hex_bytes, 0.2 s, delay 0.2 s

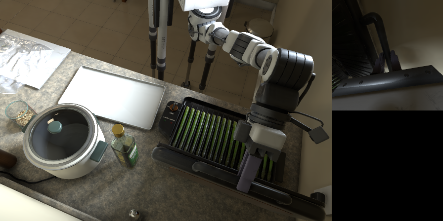R 164 443 93, -26 64 -73, -23 -77 -59, 18. Base. Camera 1756, 3 87 49, 100 -3 0

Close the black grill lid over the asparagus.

7FC69C615855807804D99800800800
